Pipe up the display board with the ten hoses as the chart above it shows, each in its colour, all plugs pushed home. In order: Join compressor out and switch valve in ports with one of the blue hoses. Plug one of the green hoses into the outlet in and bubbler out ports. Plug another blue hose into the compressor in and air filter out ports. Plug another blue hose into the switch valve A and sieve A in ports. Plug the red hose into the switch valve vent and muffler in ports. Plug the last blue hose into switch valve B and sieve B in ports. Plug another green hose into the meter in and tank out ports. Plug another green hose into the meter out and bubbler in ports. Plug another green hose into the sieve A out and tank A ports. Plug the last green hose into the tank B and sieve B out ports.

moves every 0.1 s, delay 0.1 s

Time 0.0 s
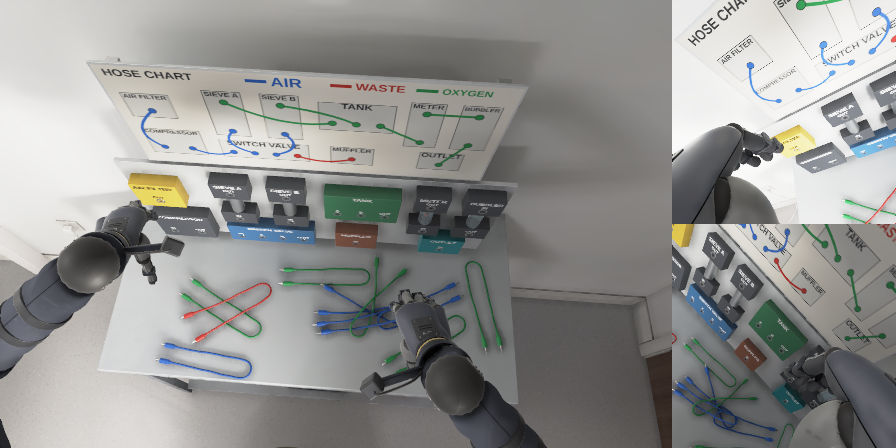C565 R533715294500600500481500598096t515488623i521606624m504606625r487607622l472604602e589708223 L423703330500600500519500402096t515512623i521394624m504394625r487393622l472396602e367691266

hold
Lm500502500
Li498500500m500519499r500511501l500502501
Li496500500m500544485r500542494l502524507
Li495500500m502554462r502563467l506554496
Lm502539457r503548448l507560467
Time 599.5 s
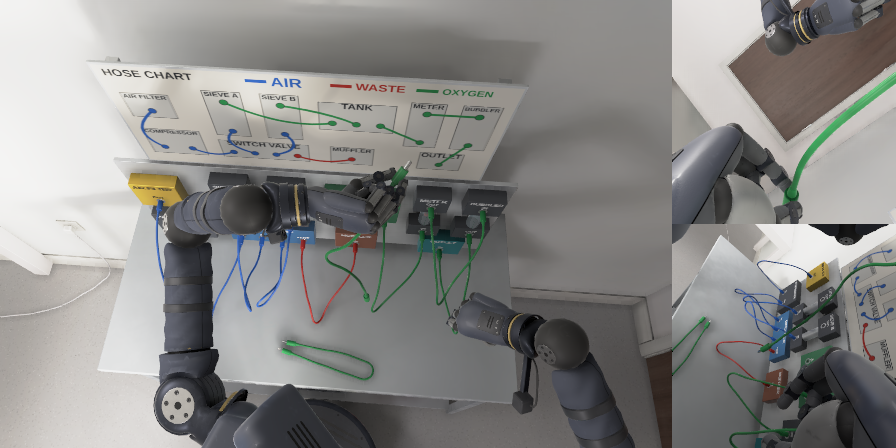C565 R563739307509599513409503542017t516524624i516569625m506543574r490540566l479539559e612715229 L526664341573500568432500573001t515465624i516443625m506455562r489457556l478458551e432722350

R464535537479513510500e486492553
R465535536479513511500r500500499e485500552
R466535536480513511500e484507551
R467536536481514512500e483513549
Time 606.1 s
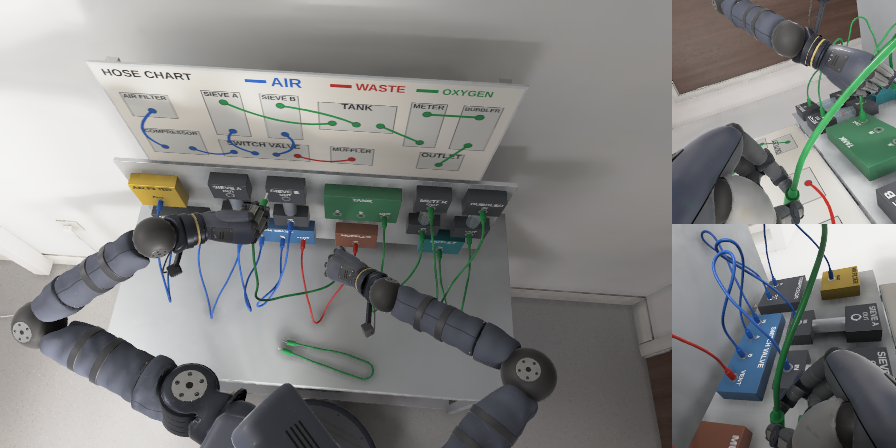C565 R507795359507575566402494518000t516536624i517558625m506545563r490542556l478542551e591734282 L463733363538544581410500543001t516466624i516443625m506455562r489457556l478458551e361741305

R493478516531496492500 L460545516492492503500
R494477514529497493500t505528487i505471485r500501499 L457546517491492503500
R496480511524498494500 L459543516492493503500
R498486507517499496500 L465538513493494503500
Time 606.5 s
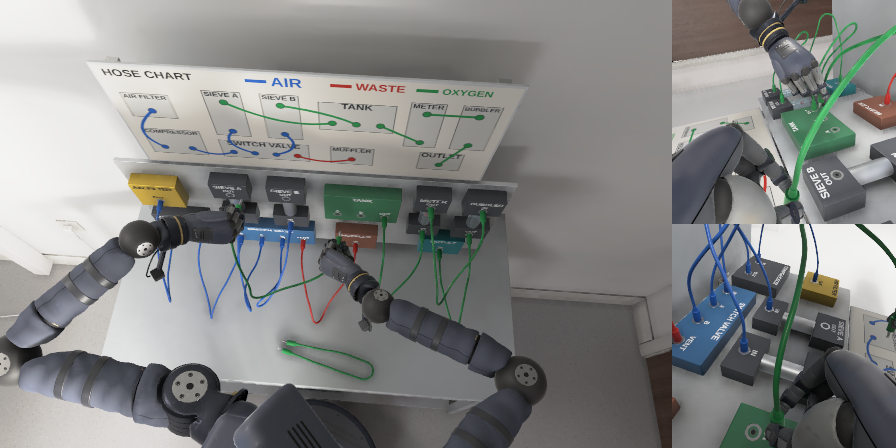C565 R504783367509536593401498511000t517536624i516558625m507545563r490543556l478542551e593755281 L443754370526556578405501532001t516466624i516443625m506455562r489457556l478458551e356734285

R499492504510499497500 L473530510494495503500
L482521507495496502500
R500499501501500500500 L490512504
Rt501528487 L495505501
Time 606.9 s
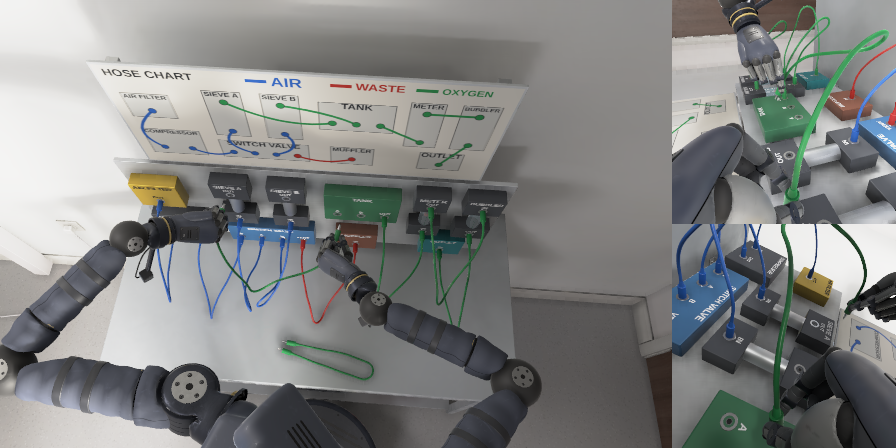C565 R504781368509528596400500510000t519536624i516558625m507545563r490543556l478542551e592758281 L435765374521562576404500526001t516466624i516443625m506455562r489457556l478458551e355734282

hold
R501500499
Rt500528487
hold
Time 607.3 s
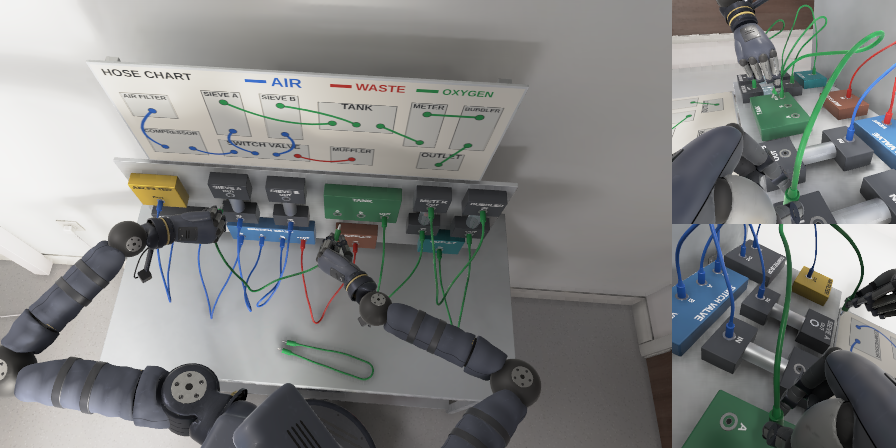C565 R504781368510528596400500510000t519536624i516558625m507545563r490543556l478542551e592758281 L434765374521562576403500526001t516466624i516443625m506455562r489457556l478458551e355734282

R500500500
L501500500
Rt499528487
hold
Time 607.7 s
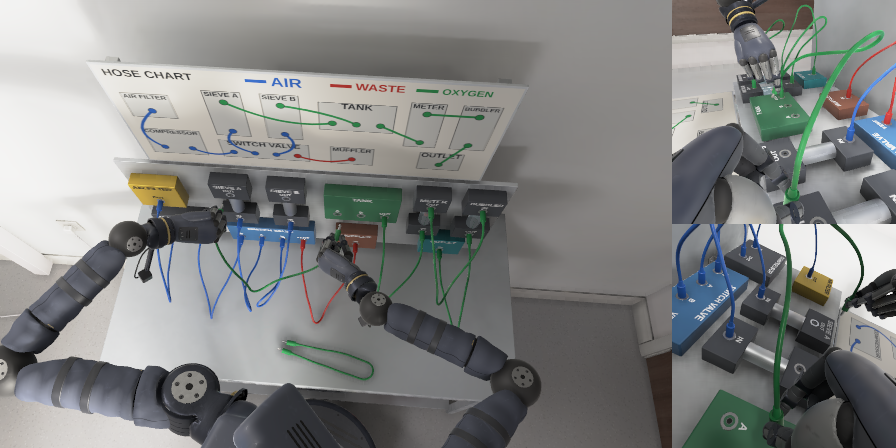C565 R504781368509528596400500510000t518536624i516558625m507545563r490543556l478542551e592758281 L434765374521562576403500526001t516466624i516443625m506455562r489457556l478458551e355734282

hold
hold
hold
hold
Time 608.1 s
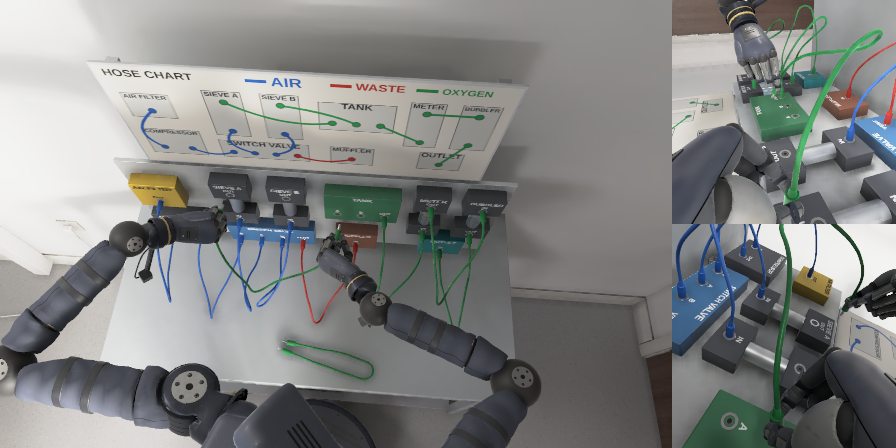C565 R504781368509528596400500510000t518536624i516558625m507545563r490543556l478542551e592758281 L434765374521562576403500526001t516465624i516443625m506455562r489457556l478458551e355734282

hold
Rt499528488i506470485
hold
hold
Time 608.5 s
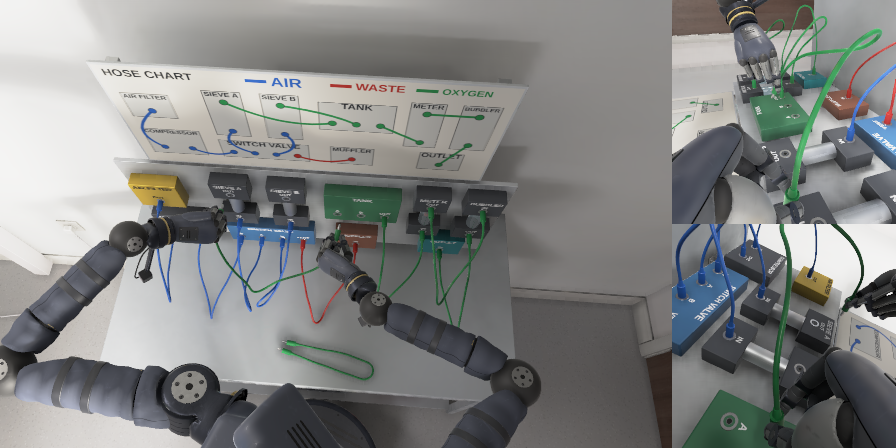C565 R504781368509528596400500510000t517536624i516558625m507545563r490543556l478542551e592758281 L434765374521562576403500526001t516465624i516443625m506455562r489457556l478458551e355734282

hold
hold
hold
hold
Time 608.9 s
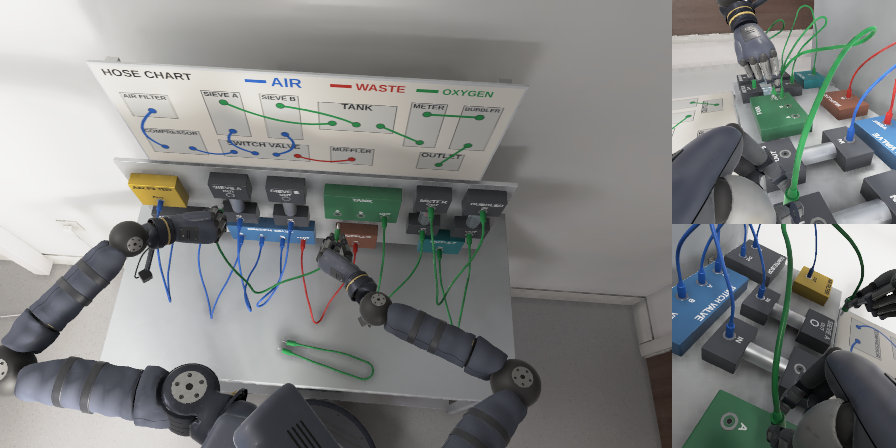C565 R504781368509528596400500510000t514536624i516558625m507545563r490543556l478542551e592758281 L434765374521562576403500526001t516465624i516443625m506455562r489457556l478458551e355734282

hold
hold
hold
Rt505528487i506471485
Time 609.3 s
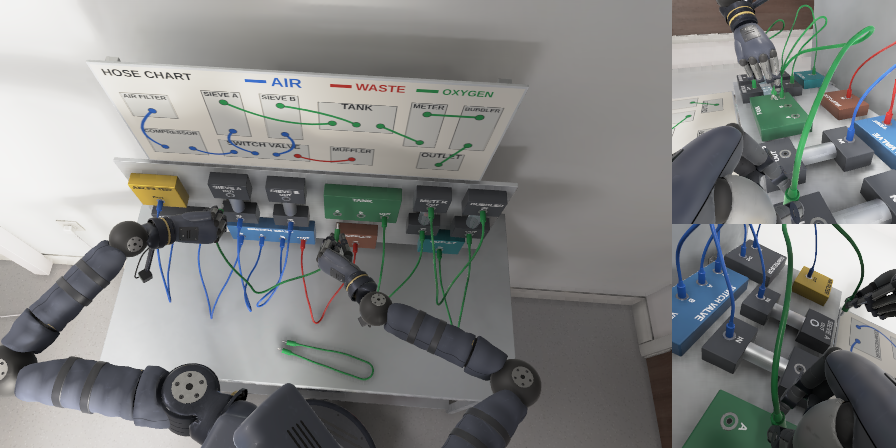C565 R504781368509528596400500510000t513536624i516558625m507545563r490543556l478542551e592758281 L434765374521562576403500526001t516465624i516443625m506455562r489457556l478458551e355734282

hold
hold
hold
hold
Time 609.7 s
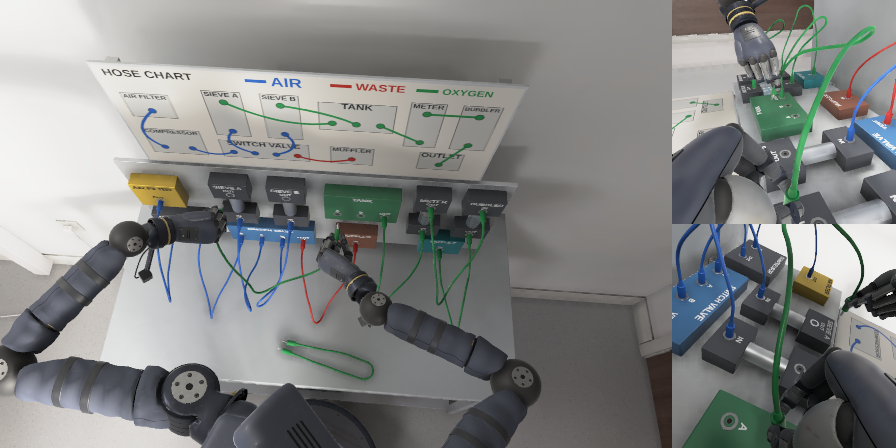C565 R504781368510528596400500510000t514536624i516558625m507545563r490543556l478542551e592758281 L434765374521562576403500526001t516465624i516443625m506455562r489457556l478458551e355734282

hold
hold
hold
hold
hold
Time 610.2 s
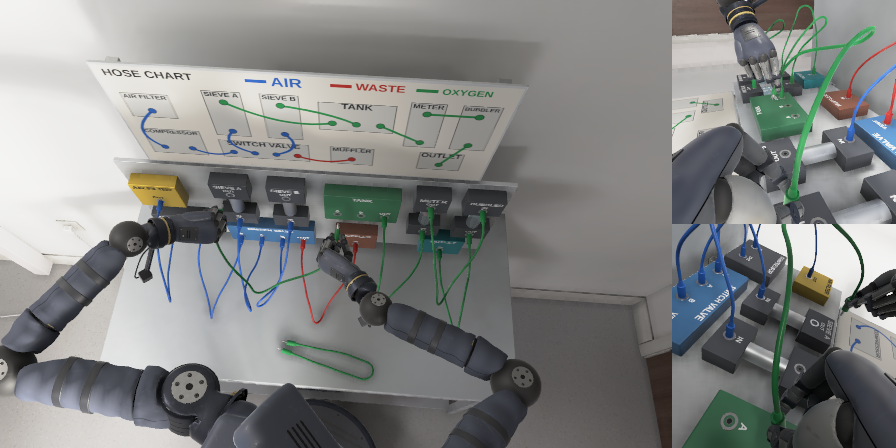C565 R504781368510528596400500510000t514536624i516558625m507545563r490543556l478542551e592758281 L434765374521562576403500526001t516465624i516443625m506455562r489457556l478458551e355734282

hold
hold
hold
hold
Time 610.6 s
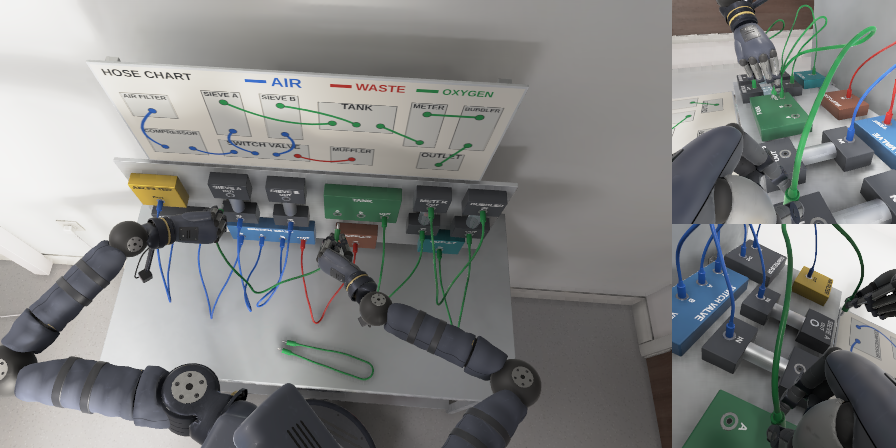C565 R504781368510528596400500510000t514536624i516558625m507545563r490543556l478542551e592758281 L434765374521562576403500526001t516465624i516443625m506455562r489457556l478458551e355734282

hold
hold
hold
hold
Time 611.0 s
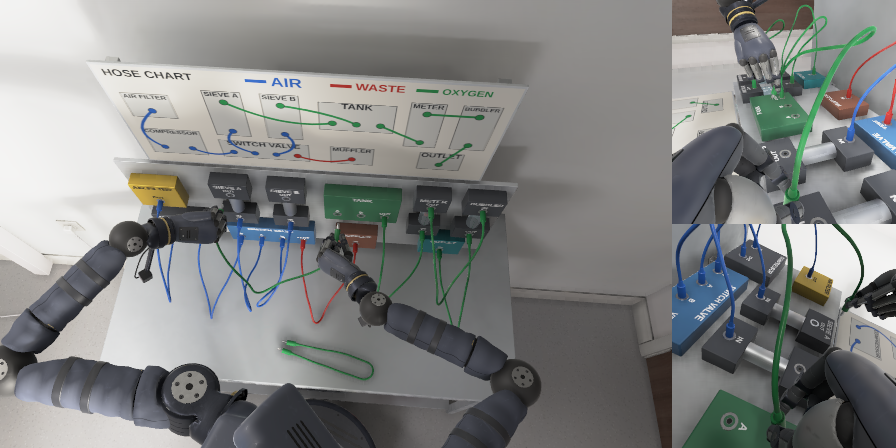C565 R504781368509528596400500510000t514536624i516558625m507545563r490543556l478542551e592758281 L434765374521562576403500526001t516465624i516443625m506455562r489457556l478458551e355734282

hold
hold
hold
hold
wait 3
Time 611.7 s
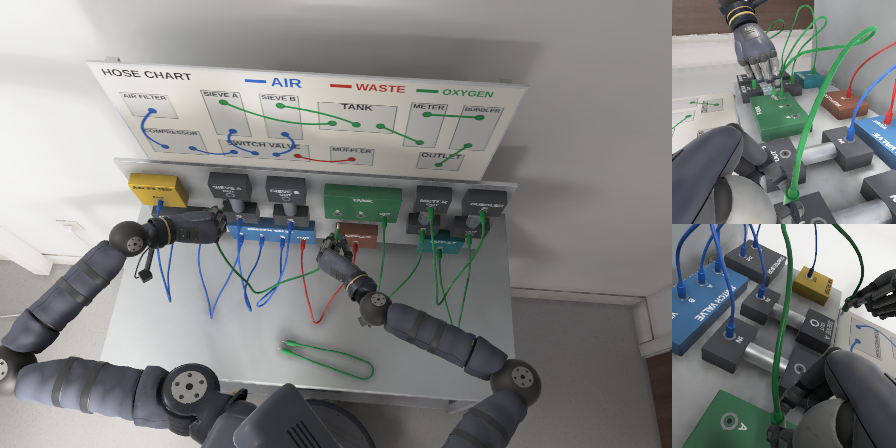C565 R504781368509528596400500510000t514536624i516558625m507545563r490543556l478542551e592758281 L434765374521562576403500526001t516465624i516443625m506455562r489457556l478458551e355734282

hold
hold
hold
hold
hold
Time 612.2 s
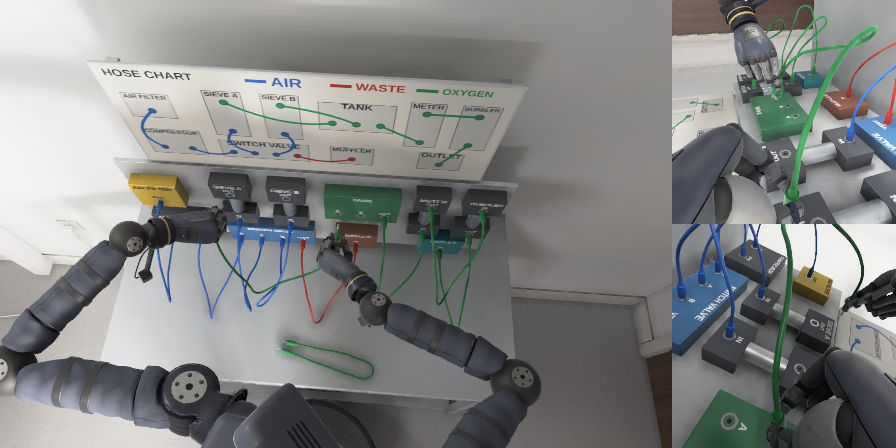C565 R504781368510528596400500510000t515536624i516558625m507545563r490543556l478542551e592758281 L434765374521562576403500526001t516465624i516443625m506455562r489457556l478458551e355734282

Rt505528488
hold
hold
hold
hold
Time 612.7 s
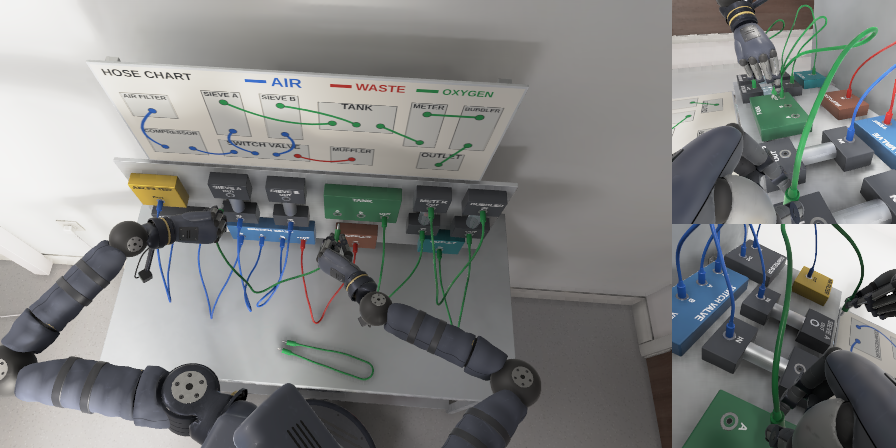C565 R504781368509528596400500510001t516536624i516558625m507545563r490543556l478542551e592758281 L434765374521562576403500526001t516465624i516443625m506455562r489457556l478458551e355734282

hold
hold
hold
L501504503499498500500
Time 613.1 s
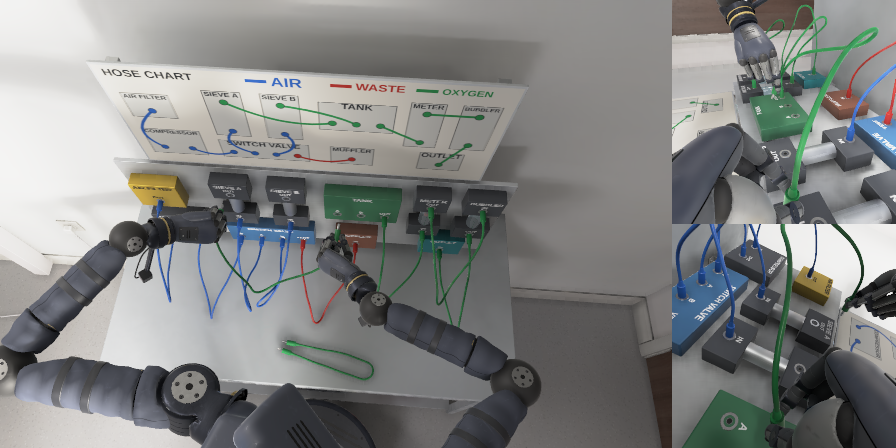C565 R504781368509528596400500510001t516536624i516558625m507545563r490543556l478542551e592758281 L434765374521562576403500526001t516465624i516443625m506455562r489457556l478458551e355734282

L503509507498496501500
L505515511497493501500
L506518514496492501500
L505516514497493501500
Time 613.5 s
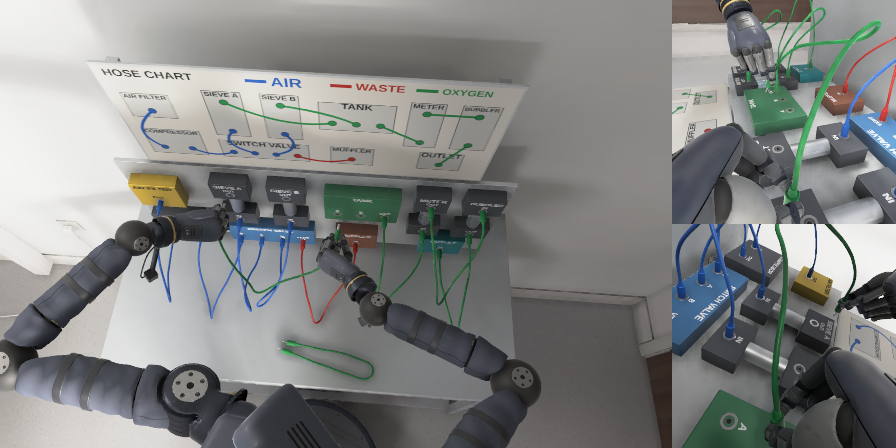C565 R504781368510528596401500510001t516536624i516558625m507545563r490543556l478542551e592758281 L435770377514565575402500519001t516465624i516443625m506455562r489457556l478458551e357732287

L504512514498495500500
L502507511
L501503507
L500500505
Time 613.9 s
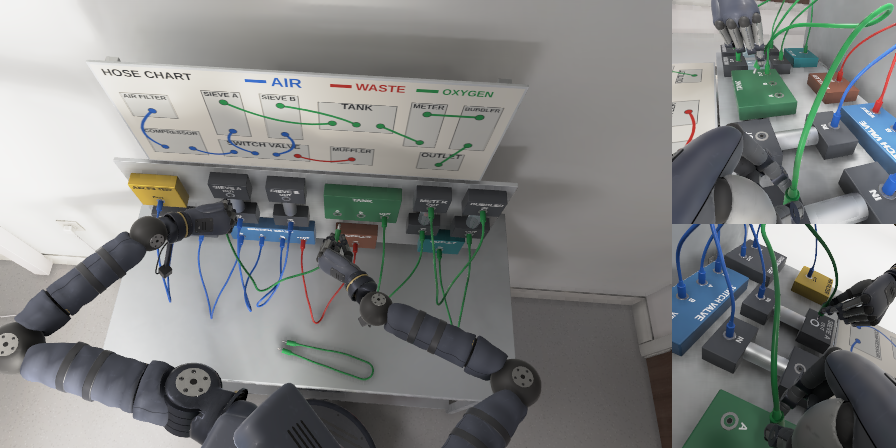C565 R504781368510528596400500510001t517536624i516558625m507545563r490543556l478542551e592758281 L437774382510567574401500513001t516465624i516443625m506455562r489457556l478458551e358733292

Rt502528487 L500500504
L500500503500500499500
hold
L500499500
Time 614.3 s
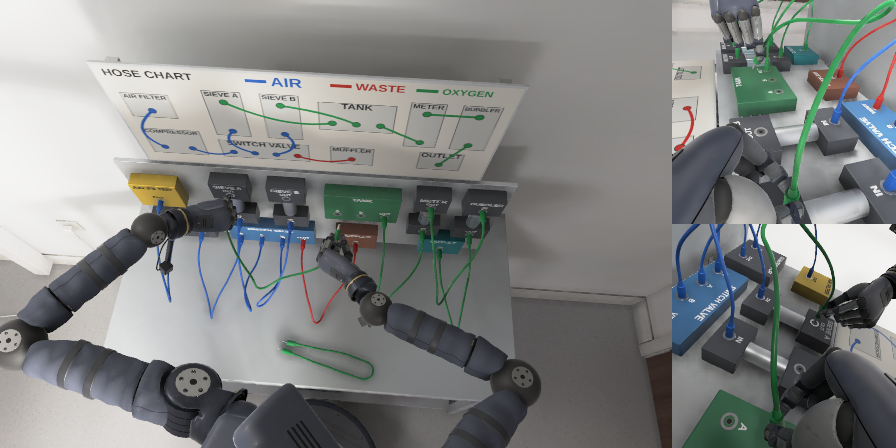C565 R504781368509528596400500510000t517536624i516558625m507545563r490543556l478542551e592758281 L437775384510567574401501513001t516465624i516443625m506455562r489457556l478458551e358734293

hold
hold
hold
Rt501528488
hold
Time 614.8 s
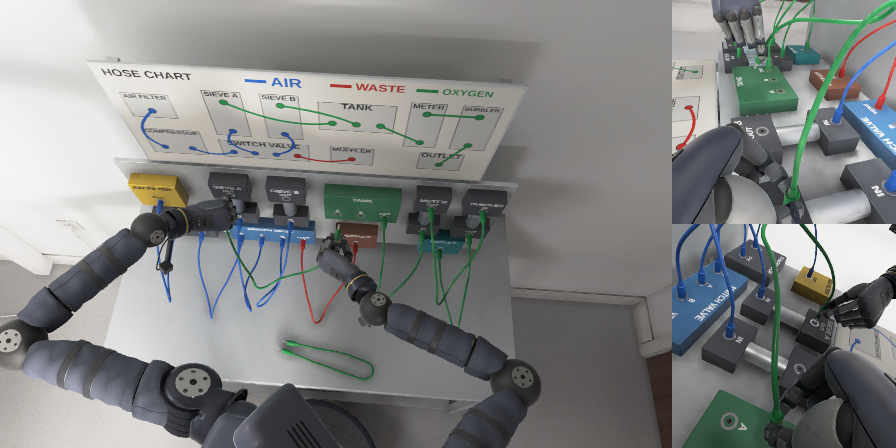C565 R504781368510528596400500510000t517536624i516558625m507545563r490543556l478542551e592758281 L437774384510567574401501513001t516465624i516443625m506455562r489457556l478458551e358734293

hold
hold
hold
hold
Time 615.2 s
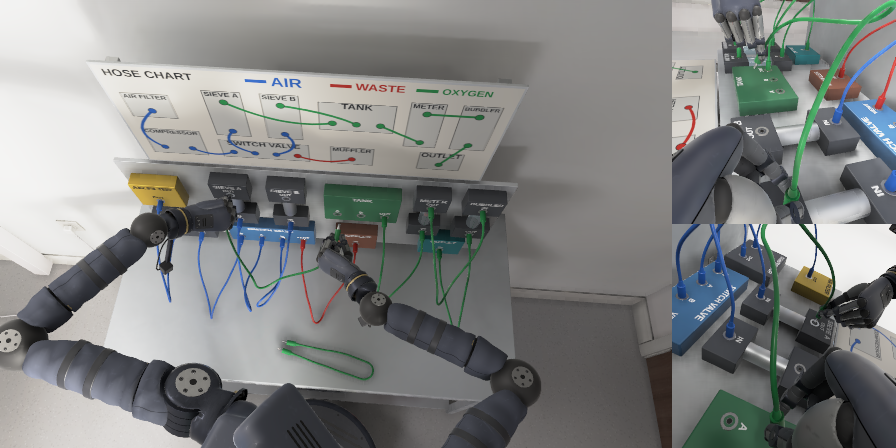C565 R504781368510528596400500510001t516536624i516558625m507545563r490543556l478542551e592758281 L437774384510567574401501513001t516465624i516443625m506455562r489457556l478458551e358734293

hold
hold
hold
hold
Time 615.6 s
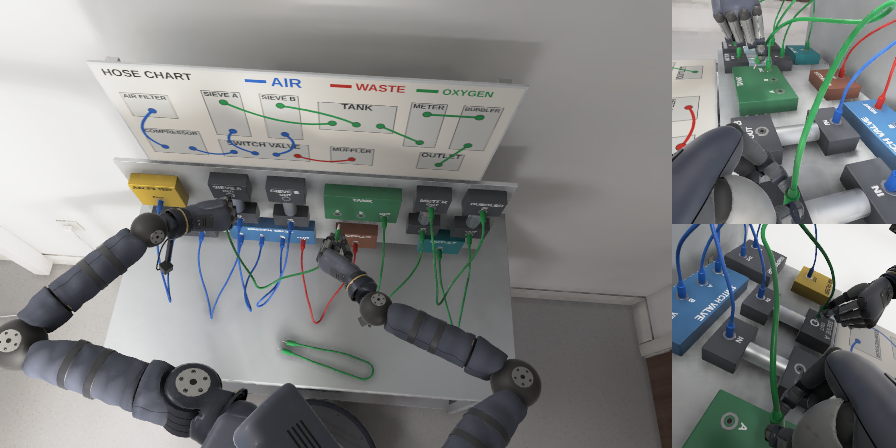C565 R504781368510528596400500510001t516536624i516558625m507545563r490543556l478542551e592758281 L437774384510567574401501513001t516465624i516443625m506455562r489457556l478458551e358734293

hold
hold
hold
Rt501528487
hold
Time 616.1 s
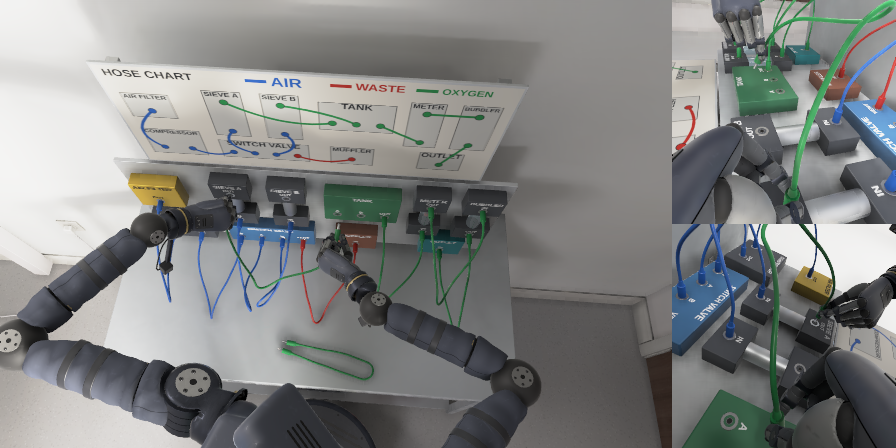C565 R504781368509528596400500510001t516536624i516558625m507545563r490543556l478542551e592758281 L437774384510567574401501513001t516465624i516443625m506455562r489457556l478458551e358734293

hold
hold
hold
hold
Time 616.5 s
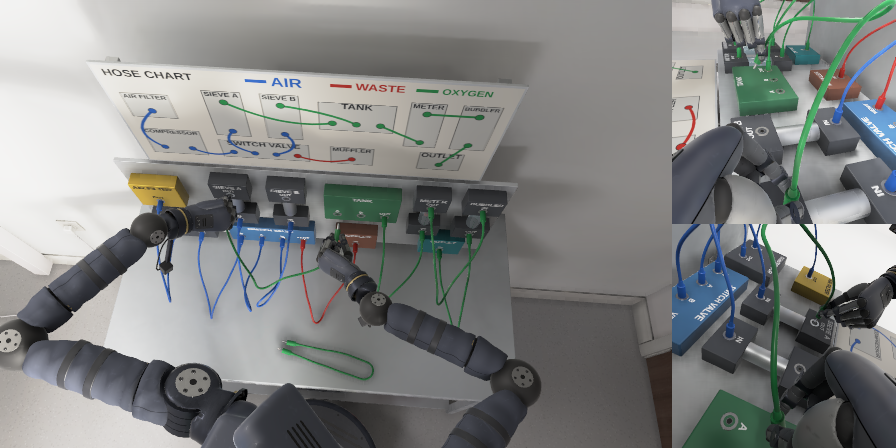C565 R504781368509528596400500510000t515536624i516558625m507545563r490543556l478542551e592758281 L437774384510567574401501513001t516465624i516443625m506455562r489457556l478458551e358734293

hold
hold
hold
hold
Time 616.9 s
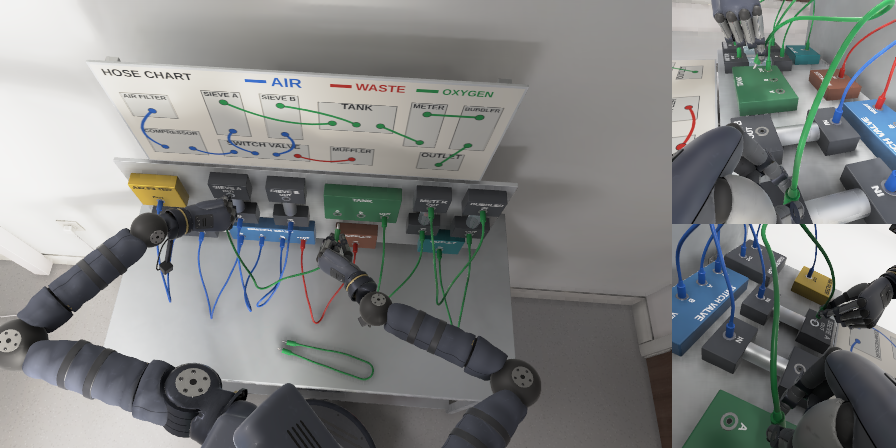C565 R504781368509528596400500510000t514536624i516558625m507545563r490543556l478542551e592758281 L437774384510567574401501513001t516465624i516443625m506455562r489457556l478458551e358734293

hold
hold
hold
hold
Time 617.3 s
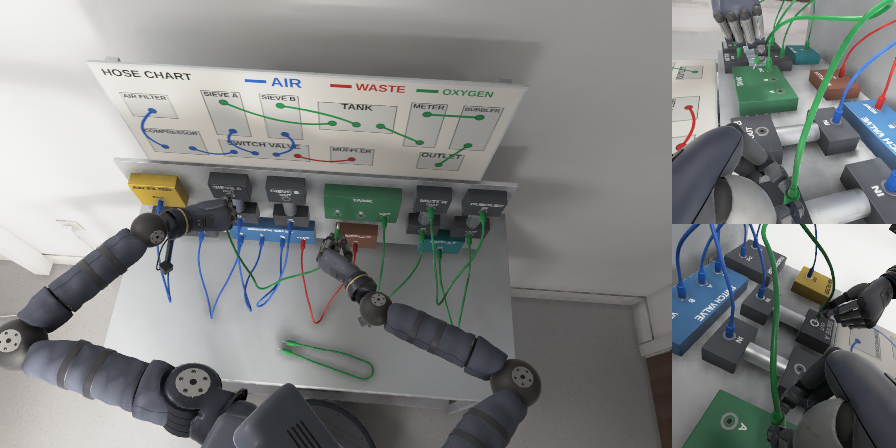C565 R504781368509528596400500510000t514536624i516558625m507545563r490543556l478542551e592758281 L437774384510567574401501513001t516465624i516443625m506455562r489457556l478458551e358734293

hold
hold
L501500501
L501500503
